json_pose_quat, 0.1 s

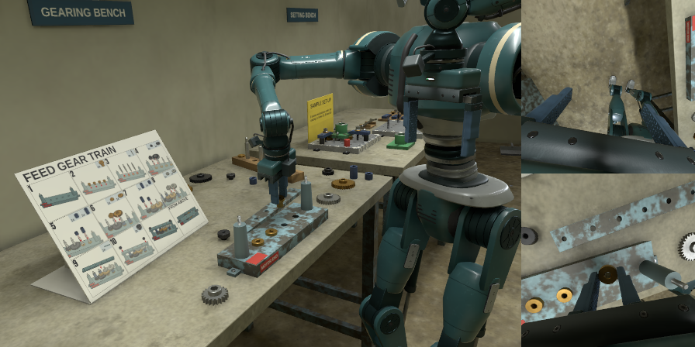R 408 -166 95, -11 -20 -97, -87 -45 19, 29. L 324 261 307, 0 0 -100, 0 -100 0, 110. Base. Camera 892 765 492, -40 -86 -30, -90 44 -6
{"right": {"position": [0.408, -0.166, 0.095], "rotation": [0.114, 0.851, -0.512, 0.005], "gripper": 0.029}, "left": {"position": [0.324, 0.261, 0.307], "rotation": [0.000, -1.000, 0.000, 0.000], "gripper": 0.110}, "base": [0.000, 0.000, 0.000]}

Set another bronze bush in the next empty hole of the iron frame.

{"right": {"position": [0.422, -0.128, 0.085], "rotation": [0.116, 0.860, -0.497, 0.003], "gripper": 0.001}}
